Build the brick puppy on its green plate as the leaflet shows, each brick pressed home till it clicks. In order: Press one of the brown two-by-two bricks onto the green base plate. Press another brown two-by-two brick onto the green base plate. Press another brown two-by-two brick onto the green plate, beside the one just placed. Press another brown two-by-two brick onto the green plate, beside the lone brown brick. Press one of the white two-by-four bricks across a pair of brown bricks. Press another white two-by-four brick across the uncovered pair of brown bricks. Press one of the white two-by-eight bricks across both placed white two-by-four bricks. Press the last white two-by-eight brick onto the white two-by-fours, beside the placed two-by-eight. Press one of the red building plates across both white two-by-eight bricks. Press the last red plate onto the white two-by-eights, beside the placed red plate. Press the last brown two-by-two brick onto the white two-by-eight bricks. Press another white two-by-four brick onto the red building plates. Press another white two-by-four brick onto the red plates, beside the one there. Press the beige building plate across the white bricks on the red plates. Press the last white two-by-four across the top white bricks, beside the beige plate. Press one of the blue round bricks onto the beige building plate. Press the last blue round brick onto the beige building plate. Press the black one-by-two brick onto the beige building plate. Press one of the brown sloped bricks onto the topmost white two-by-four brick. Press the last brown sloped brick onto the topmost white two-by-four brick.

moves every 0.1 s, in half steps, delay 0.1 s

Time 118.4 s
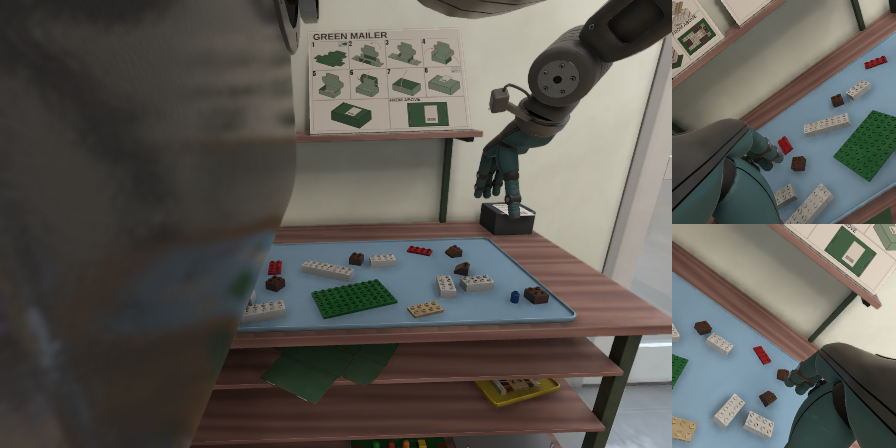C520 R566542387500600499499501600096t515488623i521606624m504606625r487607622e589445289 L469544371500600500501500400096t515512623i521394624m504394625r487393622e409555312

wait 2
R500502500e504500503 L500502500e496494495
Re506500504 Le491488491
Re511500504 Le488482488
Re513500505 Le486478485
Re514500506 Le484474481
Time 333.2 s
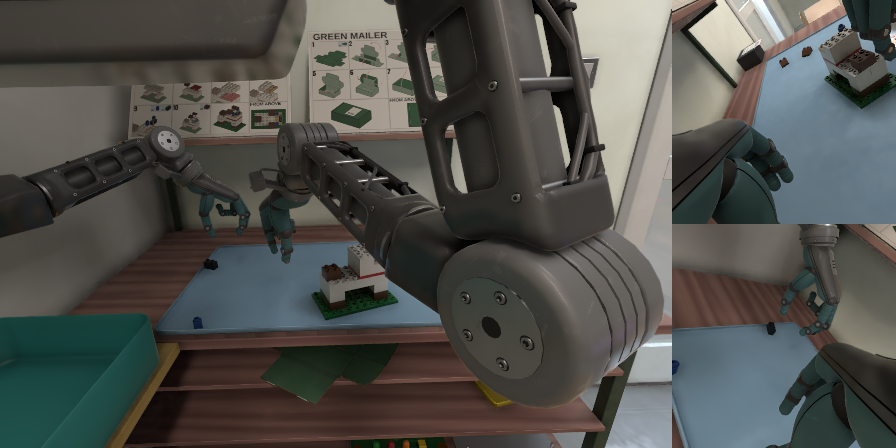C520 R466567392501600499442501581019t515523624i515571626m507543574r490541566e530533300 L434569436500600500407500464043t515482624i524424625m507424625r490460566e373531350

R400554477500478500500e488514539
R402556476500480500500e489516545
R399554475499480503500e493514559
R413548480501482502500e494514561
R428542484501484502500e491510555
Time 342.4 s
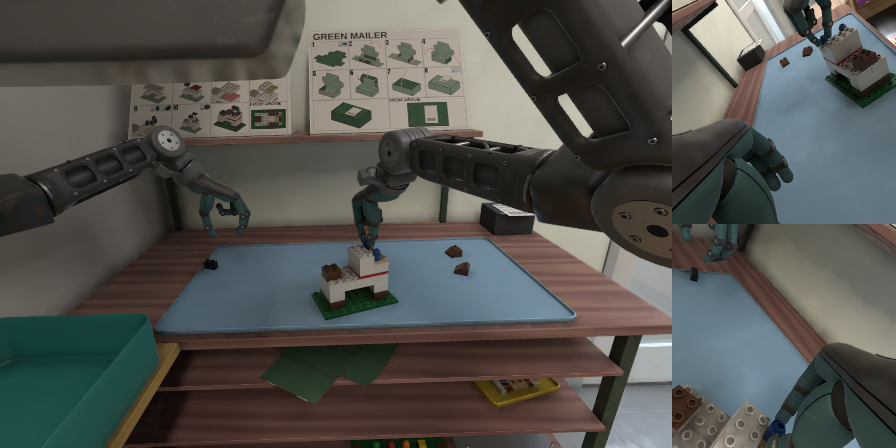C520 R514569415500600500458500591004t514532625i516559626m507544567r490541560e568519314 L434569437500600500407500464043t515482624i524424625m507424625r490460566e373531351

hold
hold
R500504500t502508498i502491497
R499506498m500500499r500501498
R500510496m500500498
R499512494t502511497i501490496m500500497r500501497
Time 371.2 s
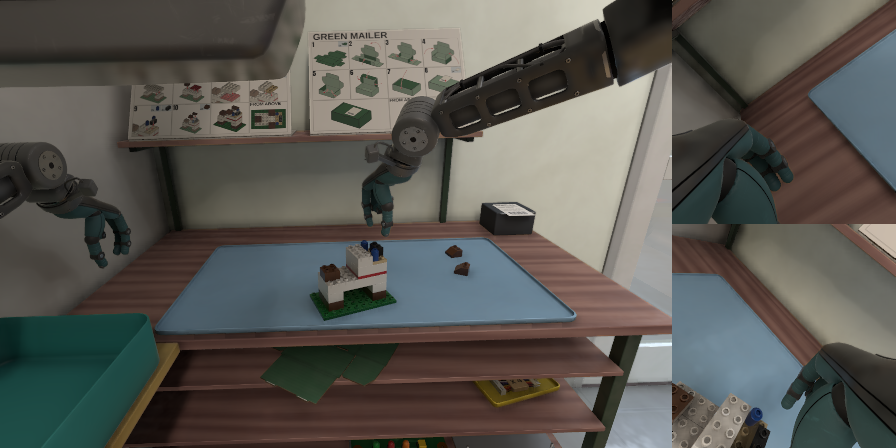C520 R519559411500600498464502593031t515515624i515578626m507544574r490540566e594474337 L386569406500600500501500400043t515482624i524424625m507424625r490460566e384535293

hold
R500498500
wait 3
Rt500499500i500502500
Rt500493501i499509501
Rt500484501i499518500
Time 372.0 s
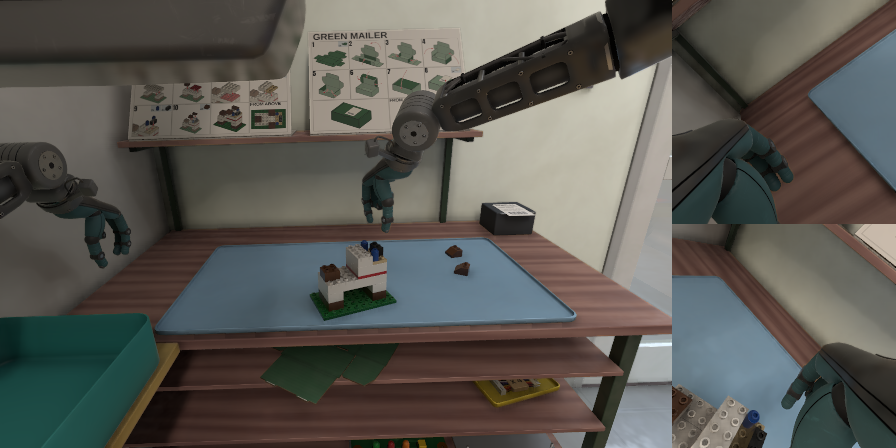C520 R519558411500600498464502593033t515514624i515580626m507544574r490540566e594473337 L386569406500600500501500400043t515482624i524424625m507424625r490460566e384535293

Rt500478499i500522498
Rt501480498i501517497
hold
Rt500495499
hold
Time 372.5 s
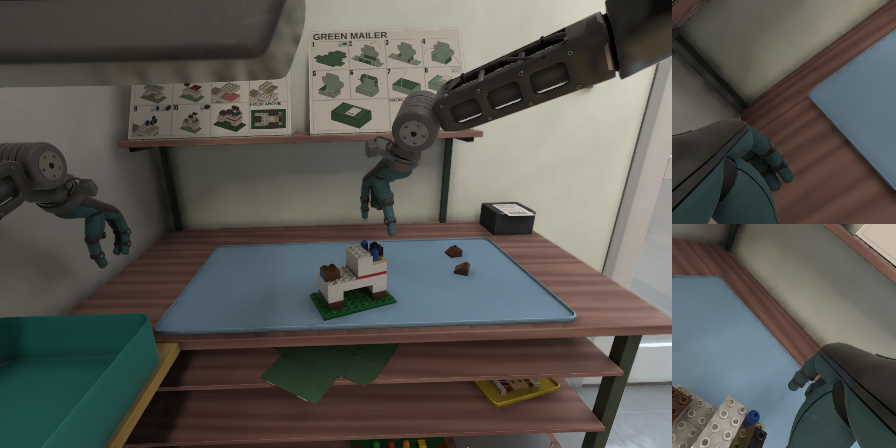C520 R519558411500600498464502593071t515488623i515605624m507544574r490540566e594473337 L386569406500600500501500400043t515482624i524424625m507424625r490460566e384535293

hold
R500498500t500506502i500490502
R500496500t500512502i500482497
Rt500511501i500484495
Rt500511499i500486485
Rt500508494i501489486
Rt500510489i500496493
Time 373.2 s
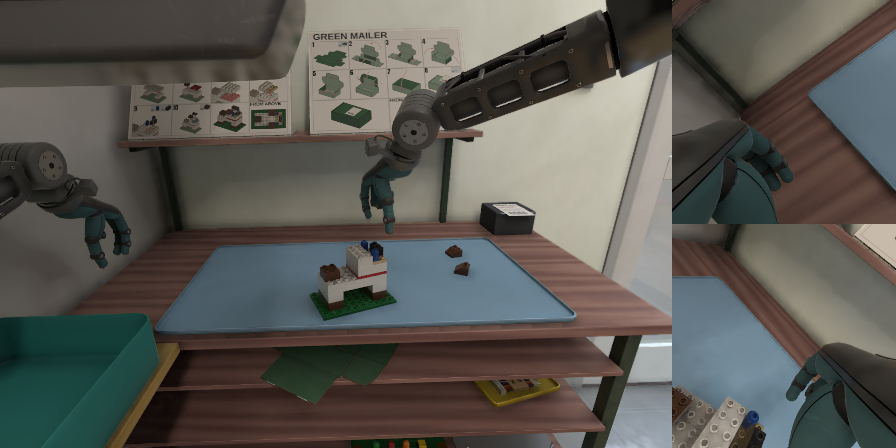C520 R519557411500600498464502593045t515503624i515581614m507544574r490540566e594473337 L386569406500600500501500400043t515482624i524424625m507424625r490460566e384535293

Rt500511484i500498497
Rt500508491i500500499
R500498504502500499500t500504502i501494497m500500499r500500499
R499496516504502500500t500499501i500499499m500500501r500500501
R498494532507502501500t499501498i500497499m500499500r500500501
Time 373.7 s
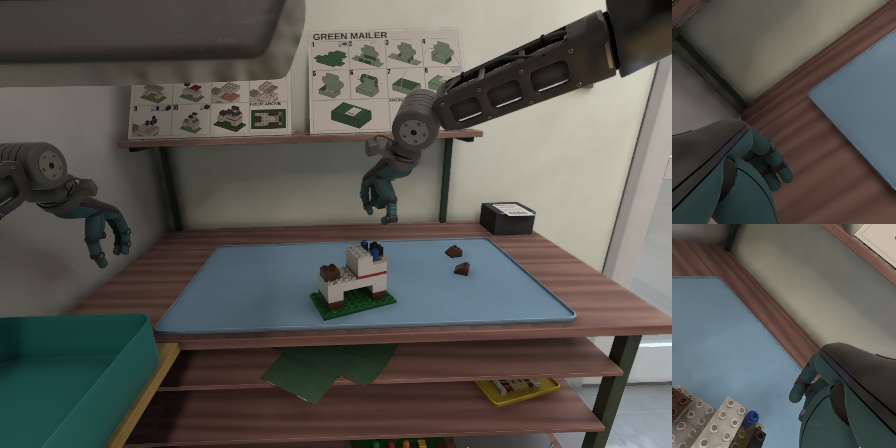C520 R519557412501600499464501593029t516515613i516575607m507544574r490540565e594474337 L386569406500600500501500400043t515482624i524424625m507424625r490460566e384535293

R497490548512504501500t500509495i501493498m500500498r500500498e491540500
R499486563514506502500t500500499i500501500m499500500r500499500e486554498
R507484574516512501500t500499497i499505501m500500501r500500501e480564496
R516482583519516502500t500497497r500500501e475572494
R528482589519520502500e469580491
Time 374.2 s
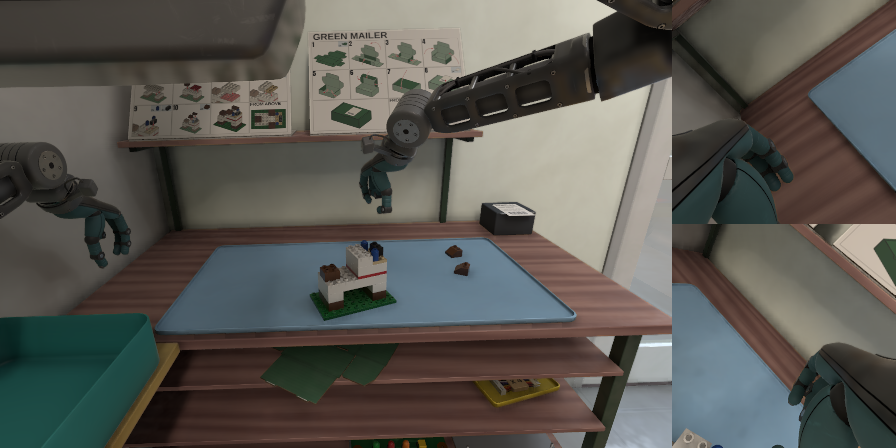C520 R520554427500600510470490595028t516517608i516576607m506543574r490540566e590487337 L386569406500600500501500400043t515482624i524424625m507424625r490460566e384534293

R542486586517524503500e463586487
R559488580514528502500e456586482
R577500567510534502500e448588476
R594512552505538502500e442586472
R607530533501540502500e438582468
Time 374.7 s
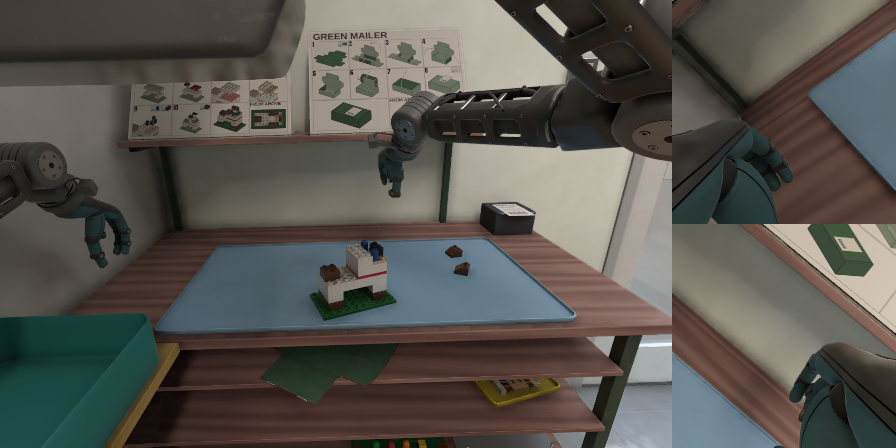C520 R534552447501598521494479598029t516517607i516577607m507543574r490540566e578508333 L386569406500600500501500400043t515482624i524424625m507424625r490460566e384535293

R613546509495540503500e434576465
R612560488491540504500e431568462
R607572468487540506500e433560463
R595576454485536505500e436550464
R582578445483532506500e442542468
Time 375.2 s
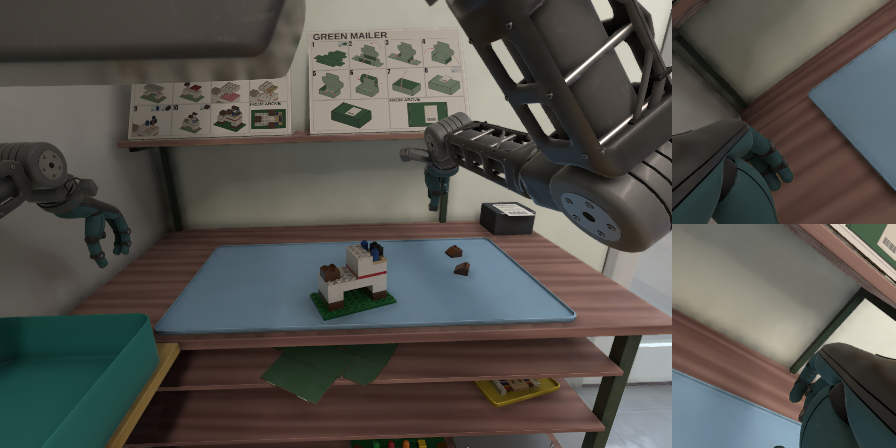C520 R562566445503599513528487595029t516517607i516577607m507543574r490540566e562524324 L386569406500600500501500400043t515482624i524424625m507424625r490460566e384535293

R566570444485526505500e449532473
R550560447487522504500e458524478
R535546457488516503500e468516484
R520530473492510502500e480510492
R508512489
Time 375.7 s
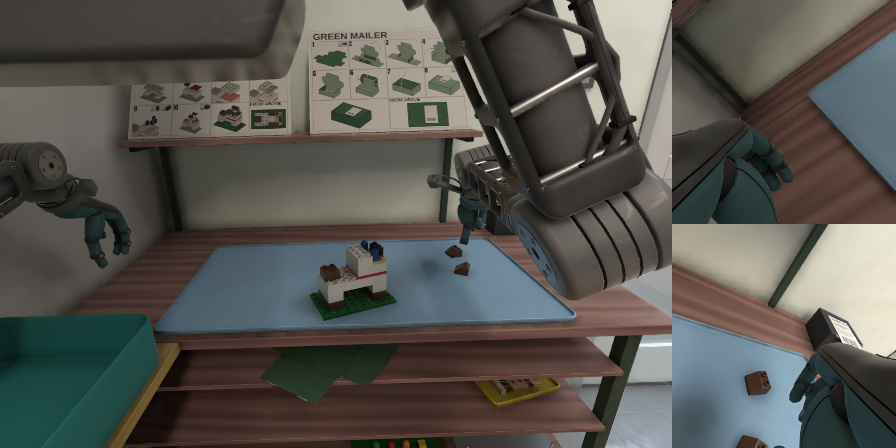C520 R575581431500600501546500589029t516517607i516577607m507543574r490540566e553529319 L386569406500600500501500400043t515482624i524424625m507424625r490460566e384535293

hold
R500498500
hold
hold
R501504502
R500514504
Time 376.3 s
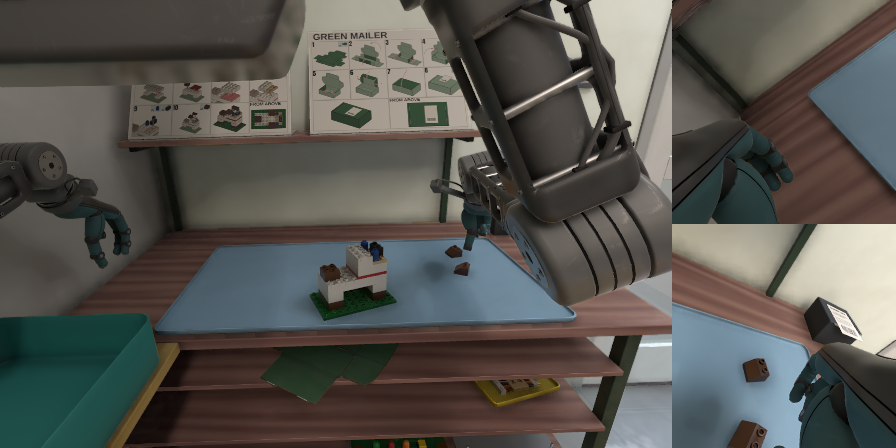C520 R575582430500600500547500588029t516517607i516577607m507543574r490540566e553530319 L386569406500600500501500400043t515482624i524424625m507424625r490460566e384535293

R500530504500502500500
R501544502
R500556500
R500560500
R500548500
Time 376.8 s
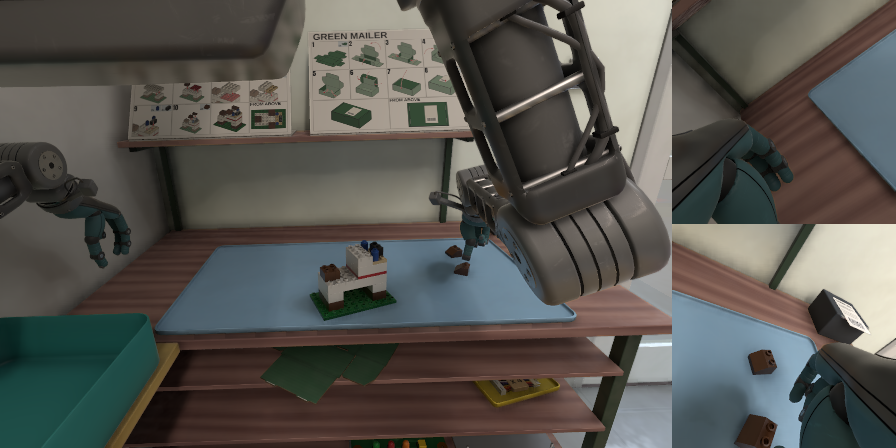C520 R576591431500600500548500588029t516517607i516577607m507543574r490540566e550531321 L386569406500600500501500400043t515482624i524424625m507424625r490460566e384535293

R500528500
hold
hold
R500500500
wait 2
R500504500t501505500i501495500
R500506500
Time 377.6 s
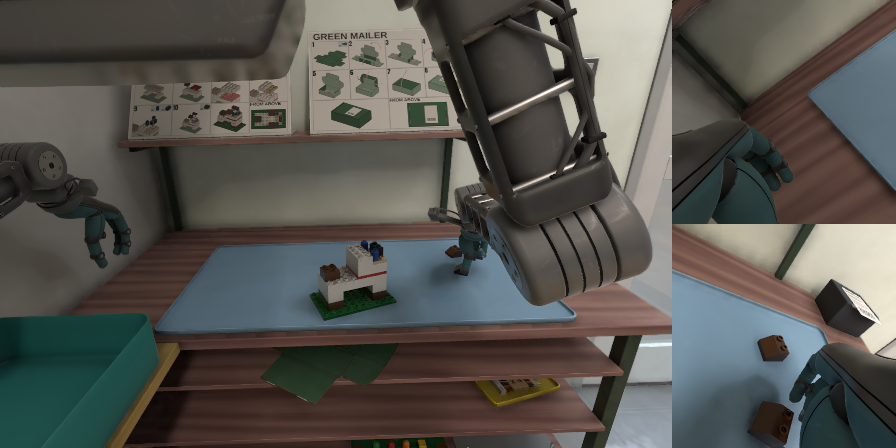C520 R576597431500600500548500588028t516517607i516577607m507543574r490540566e549532322 L386569406500600500501500400043t515482624i524424625m507424625r490460566e384535293

R500506500i501495500
Rt500502500i500495500
Rt500502500i500495501
Ri500495501
Rt501503500i501495500
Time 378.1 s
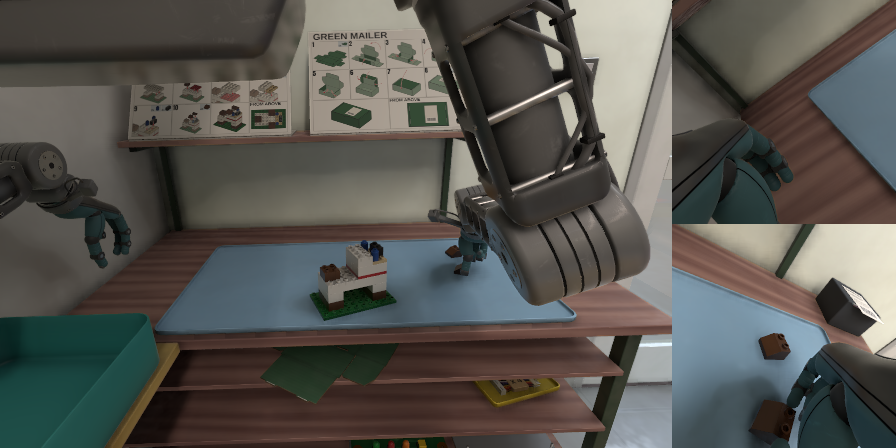C520 R576597431500600500548500588018t516523607i517568608m507543574r490540566e549532322 L386569406500600500501500400043t515482624i524424625m507424625r490460566e384535293

Rt501504500i500499500
Rt500500499i500498499
Rt500503499i501495498m500500498r500500498
Rt500503498m500500497r500500497
Rt500503499i501496498m500500497r500500497
Rt500503499i501495498m500500497r500500497
